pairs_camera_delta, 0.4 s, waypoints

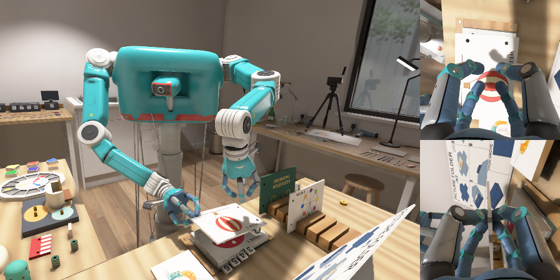R -45 214 639, 65 28 -71, 42 64 64, 6, tips 0 -9 119, 9 0 119, 0 10 119, -10 0 119. L 88 149 643, 15 88 45, 99 -11 -11, 26, tips 0 20 123, 19 0 123, 0 -19 123, -20 0 123. Base. Camera 477, 5 -96 -29

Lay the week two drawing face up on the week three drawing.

R: position x=+11 y=+7 z=+10 rotation rx=+0.4 ry=+1.0 rz=-0.4 grip=-6 thumb thumb_x=+0 thumb_y=+13 thumb_z=-9 index index_x=-23 index_y=+0 index_z=-17 middle middle_x=+0 middle_y=-22 middle_z=-16 ring ring_x=+23 ring_y=+0 ring_z=-17 | L: position x=+0 y=+0 z=+0 grip=+1 thumb thumb_x=+0 thumb_y=-1 thumb_z=+0 index index_x=+0 index_y=+0 index_z=+0 middle middle_x=+0 middle_y=+0 middle_z=+0 ring ring_x=+0 ring_y=+0 ring_z=+0 | base forward=+0 left=+0 turn_left=+0.0
